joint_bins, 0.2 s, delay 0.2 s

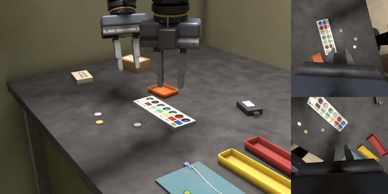R joints -27 40 -17 79 -9 67 -39, 531 -112 133, 0 0 -100, 83 -56 0, 30. L joints -14 38 -9 86 12 61 82, 509 81 111, -7 -41 -91, -99 16 1, 30. Torso joints 453. Camera 237 -725 393, 33 85 -40, 93 -38 -3

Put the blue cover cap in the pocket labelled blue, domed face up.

done
